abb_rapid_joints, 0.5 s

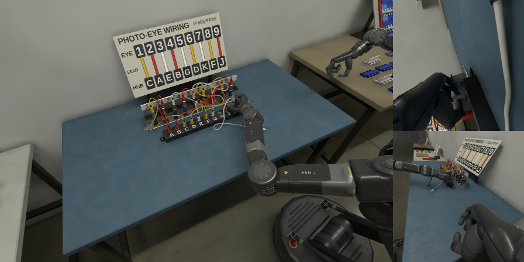R joints 83 74 -65 103 118 -69 0, 434 -269 163, -27 38 -88, 82 58 0, 9, tips 17 30 106, 18 64 107, 6 44 74, -10 40 66, -21 39 60. L joints 67 40 -71 86 16 -23 -17, 702 165 54, 89 23 -39, -28 96 -8, 1, tips 17 -34 106, 19 -57 107, 7 -45 63, -10 -43 56, -22 -42 51. Torso joints 244. Base. Camera 100 777 785, 57 -36 -74, -59 -81 -6
T_ROB_R: MoveAbsJ [82.9,74.4,-64.9,103.1,118.5,-68.7,0.4], vmax, fine, tool0;
T_ROB_R: g_MoveTo 9.3;
T_ROB_R: Set_thumb [17.3,29.5,106.0];
T_ROB_R: Set_index [17.6,64.0,107.5];
T_ROB_R: Set_middle [6.3,43.7,73.9];
T_ROB_R: Set_ring [-9.7,40.3,66.0];
T_ROB_R: Set_little [-21.4,38.9,59.7];
T_ROB_L: MoveAbsJ [66.5,39.5,-71.0,86.1,16.1,-23.5,-16.9], vmax, fine, tool0;
T_ROB_L: g_MoveTo 1.5;
T_ROB_L: Set_thumb [17.2,-34.4,105.8];
T_ROB_L: Set_index [18.9,-56.8,107.5];
T_ROB_L: Set_middle [6.6,-44.9,62.7];
T_ROB_L: Set_ring [-9.8,-43.4,56.1];
T_ROB_L: Set_little [-21.9,-41.9,50.6];
Set_torso [243.8];
Set_base [0.0,0.0,0.0];

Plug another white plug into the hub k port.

T_ROB_R: MoveAbsJ [83.0,74.3,-64.9,103.0,118.5,-68.8,0.4], vmax, fine, tool0;
T_ROB_R: Set_thumb [16.9,29.7,105.8];
T_ROB_R: Set_index [17.3,63.0,107.3];
T_ROB_R: Set_middle [6.2,44.0,73.6];
T_ROB_R: Set_ring [-9.8,40.5,66.0];
T_ROB_R: Set_little [-21.2,38.8,59.7];
T_ROB_L: MoveAbsJ [62.1,38.5,-67.4,84.4,12.2,-20.3,-14.8], vmax, fine, tool0;
T_ROB_L: g_MoveTo 0.0;
T_ROB_L: Set_thumb [21.0,-53.3,94.9];
T_ROB_L: Set_index [22.5,-39.5,95.2];
T_ROB_L: Set_middle [6.6,-44.9,62.8];
T_ROB_L: Set_ring [-10.2,-42.9,55.7];
T_ROB_L: Set_little [-21.2,-41.0,51.4];
